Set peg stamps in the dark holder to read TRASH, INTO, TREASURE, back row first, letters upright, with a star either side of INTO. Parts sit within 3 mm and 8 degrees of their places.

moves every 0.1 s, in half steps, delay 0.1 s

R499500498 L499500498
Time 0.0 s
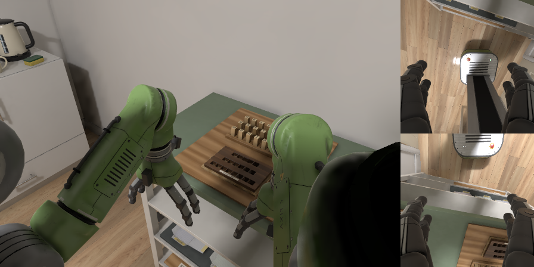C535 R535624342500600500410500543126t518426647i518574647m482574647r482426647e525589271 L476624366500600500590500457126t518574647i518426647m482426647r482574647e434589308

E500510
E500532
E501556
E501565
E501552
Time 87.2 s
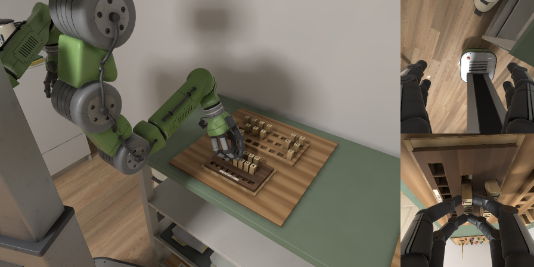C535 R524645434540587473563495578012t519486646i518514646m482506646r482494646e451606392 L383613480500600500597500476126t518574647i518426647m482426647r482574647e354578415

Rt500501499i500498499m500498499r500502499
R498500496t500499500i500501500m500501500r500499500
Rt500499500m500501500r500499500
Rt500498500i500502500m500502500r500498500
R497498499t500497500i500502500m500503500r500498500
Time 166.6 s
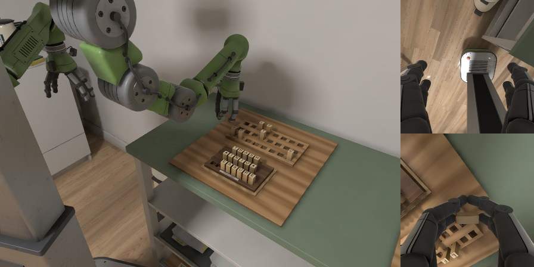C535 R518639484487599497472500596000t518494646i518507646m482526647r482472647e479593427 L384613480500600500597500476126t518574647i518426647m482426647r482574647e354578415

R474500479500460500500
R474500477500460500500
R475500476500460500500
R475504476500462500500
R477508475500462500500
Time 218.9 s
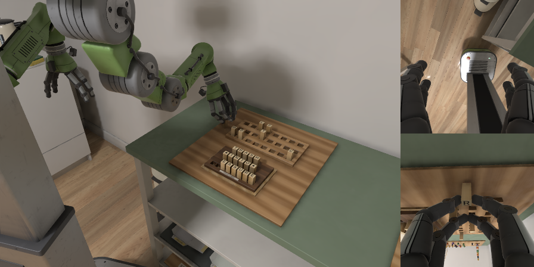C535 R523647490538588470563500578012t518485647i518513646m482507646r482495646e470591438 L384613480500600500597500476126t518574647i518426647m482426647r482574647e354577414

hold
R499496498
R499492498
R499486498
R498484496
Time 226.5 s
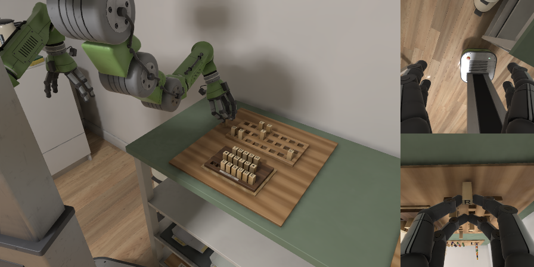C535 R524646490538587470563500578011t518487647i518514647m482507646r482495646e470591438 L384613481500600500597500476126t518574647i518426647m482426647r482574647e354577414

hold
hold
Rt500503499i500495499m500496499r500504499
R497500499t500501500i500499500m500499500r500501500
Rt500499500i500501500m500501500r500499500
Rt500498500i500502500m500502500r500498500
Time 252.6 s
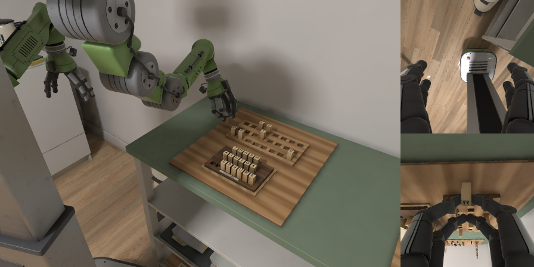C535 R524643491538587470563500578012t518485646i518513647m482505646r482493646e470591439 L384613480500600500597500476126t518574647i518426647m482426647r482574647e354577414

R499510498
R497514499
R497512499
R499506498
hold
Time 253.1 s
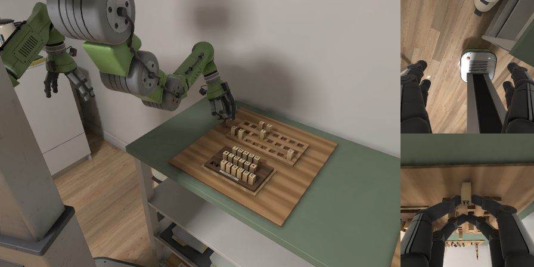C535 R524646491538587469563500578012t518485646i518513647m482505646r482493646e470591439 L384613481500600500597500476126t518574647i518426647m482426647r482574647e354577414

hold
hold
Rt500503499i500496499m500496499r500504499
Rt500501500i500499500m500499500r500501500
Rt500499500i500501500m500501500r500499500
Rt500498500i500501500m500502500r500498500
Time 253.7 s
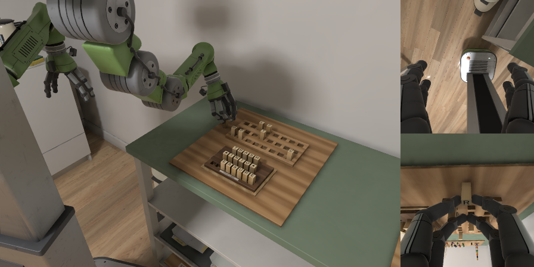C535 R524646491538587470563500578013t518484647i518514647m482506647r482492647e470591439 L384613480500600500597500476126t518574647i518426647m482426647r482574647e354577414

Rt500497499i500502499m500502499r500498499
Rt500497500i500503500m500503500r500497500
Rt500495500i500506500m500511500r500490500
Rt500497500i500504500m500512500
Rt500499500i500503500m500510500r500492500
Rt500501500
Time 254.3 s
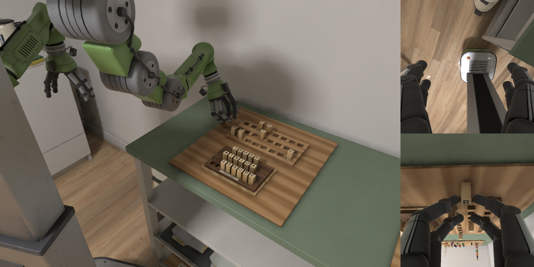C535 R524646491538587470563500578024t518479647i518519647m482515646r482484646e470591439 L384613480500600500597500476126t518574647i518426647m482426647r482574647e354577414

R499492498
R499480498
R497466499
R497454499
R499458498
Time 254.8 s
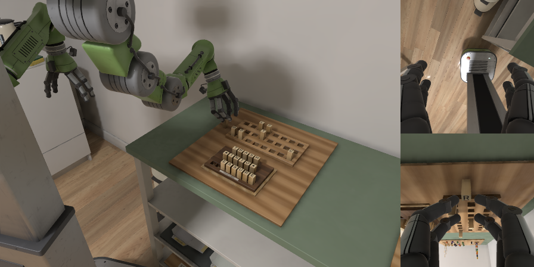C535 R524642491538588470563500578024t518480646i518520647m482520646r482480646e470590439 L384613481500600500597500476126t518574647i518426647m482426647r482574647e354577414

hold
R499494498500502500500
hold
R499498498
R498500496
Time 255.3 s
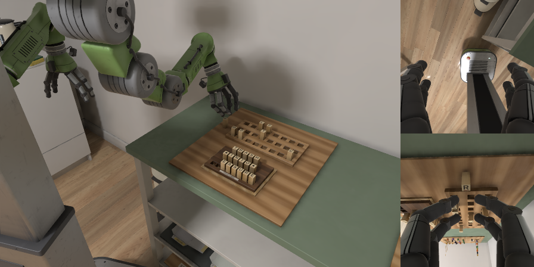C535 R524638491537588470563500577024t518480646i518520647m482520646r482480646e470590439 L384613481500600500597500476126t518574647i518426647m482426647r482574647e354577414

R498504496
R498506496
hold
hold
hold
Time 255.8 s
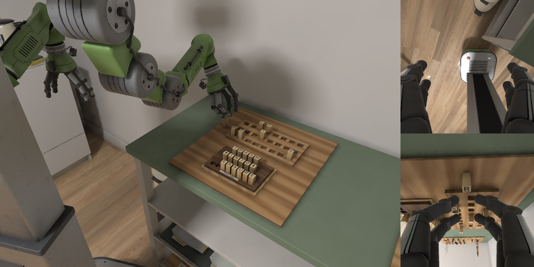C535 R524639491537588469563500577024t518480646i518520647m482520646r482480646e470590439 L384613480500600500597500476126t518574647i518426647m482426647r482574647e354577414

R499508498500498500500
R498516496
R498524496
R499524498
R499524498
R499520498
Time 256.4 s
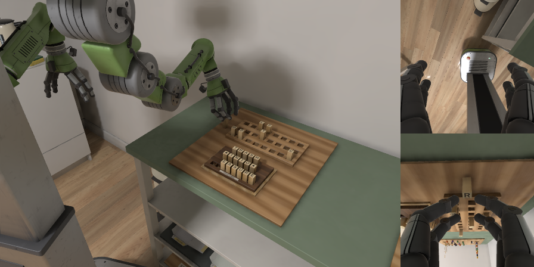C535 R524644490538588469563500578024t518480646i518520647m482520646r482480646e470591438 L384613480500600500597500476126t518574647i518426647m482426647r482574647e354577414

hold
hold
hold
hold
Rt500503500i500497500m500498500r500502500
Rt500505500i500495500m500496500r500504500
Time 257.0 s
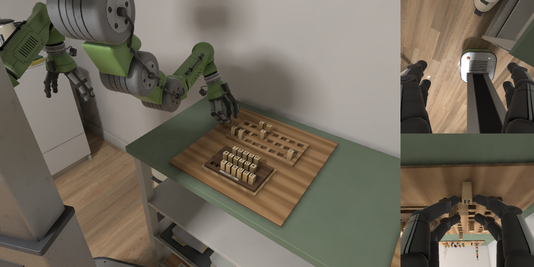C535 R524646490538588470563500578024t518480646i518520647m482520646r482480646e470591438 L384613480500600500597500476126t518574647i518426647m482426647r482574647e354577414

Ri500495500r500504500
Rt500505500i500494500m500496500r500504500
Rt500505500i500494500m500496500r500504500
Rt501500500i500499499m500496500r500504500
Ri500500499m500496500r500504500
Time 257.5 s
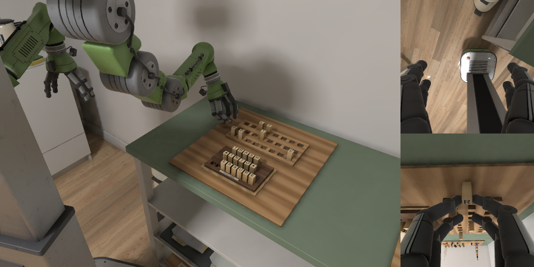C535 R524646490538588470563500578013t518485647i518515648m482514646r482486646e470591438 L384613480500600500597500476126t518574647i518426647m482426647r482574647e354577414

R499500498t500499499m500496500r500504500
Rm500496500r500504500
Rm500496500r500505500
Rm500496500r500505500
Rm500495500r500505500
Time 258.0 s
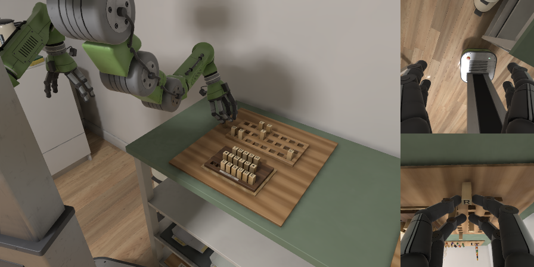C535 R524646490538588470563500578015t518484646i518515647m482508646r482492647e470591438 L384613481500600500597500476126t518574647i518426647m482426647r482574647e354577414

Ri500498499m500499499r500501499
Rt500504499i500493498m500494497r500506497
Rt500506498i500490497m500492496r500508496
Rt500506498
Ri500493497
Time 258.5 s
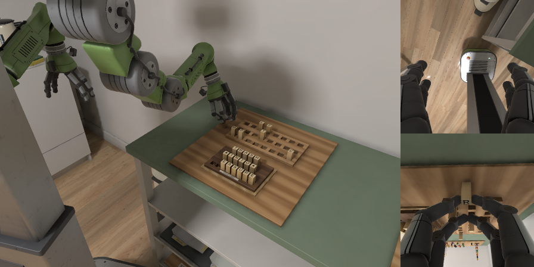C535 R524646490538588470563500578012t518485646i518513646m482506646r482494646e470591438 L384613480500600500597500476126t518574647i518426647m482426647r482574647e354577414

hold
hold
R499492498
R499486498
R499484498
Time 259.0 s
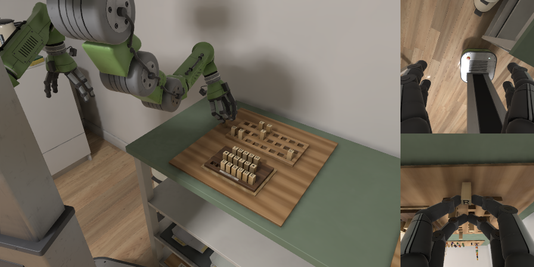C535 R524646490538588470563500578012t518485646i518513646m482506646r482494646e470591438 L384613481500600500597500476126t518574647i518426647m482426647r482574647e354577414

R499484498
hold
hold
R496508497
R497514499
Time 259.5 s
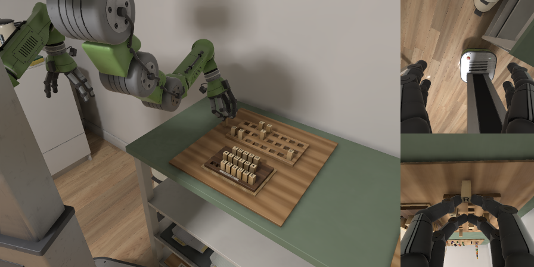C535 R524644490538588470563500578009t518486646i518512645m482506646r482494646e470591438 L384613480500600500597500476126t518574647i518426647m482426647r482574647e354577414

R498516496t500502500i500497500m500494498r500506498
R497516495i500496499r500507497
R497516495t501503499m500493497
hold
hold
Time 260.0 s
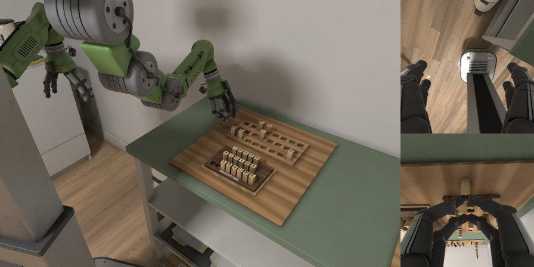C535 R524644491538588471563499578005t518488645i518509644m482506646r482494646e470591439 L383613480500600500597500476126t518574647i518426647m482426647r482574647e354578415

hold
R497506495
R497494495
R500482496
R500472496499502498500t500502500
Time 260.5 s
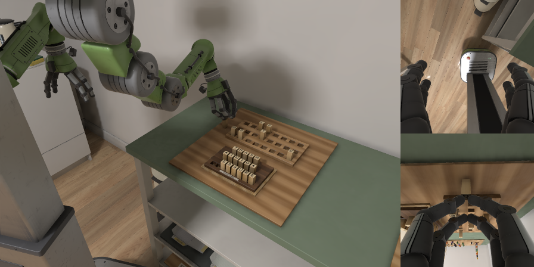C535 R524643491537588470563500578002t519490644i518508644m482506646r482494646e470591438 L383613481500600500597500476126t518574647i518426647m482426647r482574647e354578415

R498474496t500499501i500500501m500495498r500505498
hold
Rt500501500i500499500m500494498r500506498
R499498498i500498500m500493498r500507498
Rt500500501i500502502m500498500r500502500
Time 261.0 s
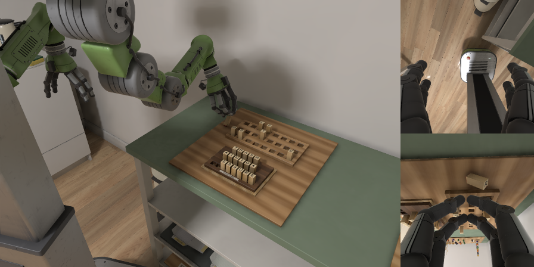C535 R524640490538587469563500577001t519490645i518507644m482506646r482494646e470591438 L383613480500600500597500476126t518574647i518426647m482426647r482574647e354577414

Rt500502501i500500502m500498500r500502500
Rt500502501i500499502
R499498498501492502500t500494501i500508501m500509500r500491500
R503498501502476504500t500487500i500514500m500514499r500485499
R504498503505466506500m500514500
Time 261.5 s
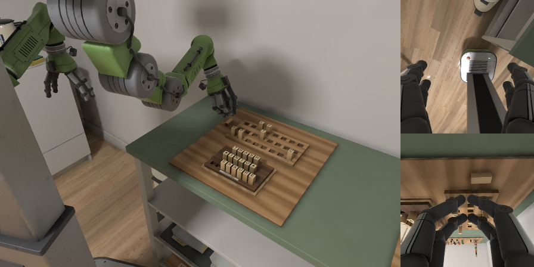C535 R524640491538588471560500580007t519488647i518511647m482510647r482490647e470591438 L384613481500600500597500476126t518574647i518426647m482426647r482574647e354577414

R506496504505462506500t500493500m500509500
R506498504503462507500i500504500r500496500
R505498506503462507500
R505498506504464509500
R505498506503464507500
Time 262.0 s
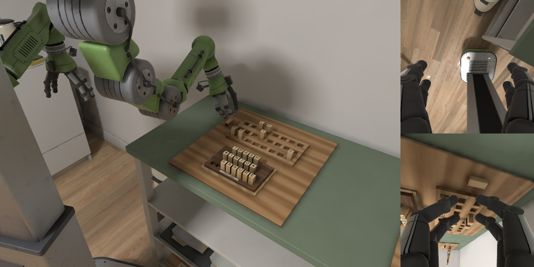C535 R526640493539591487531500595028t519478647i518522647m482522647r482479646e469594432 L384613480500600500597500476126t518574647i518426647m482426647r482574647e354577414

R504500505502462508500
R504498505502462508500
R504498505500462509500
R503498507500464509500
R503498507500464509500
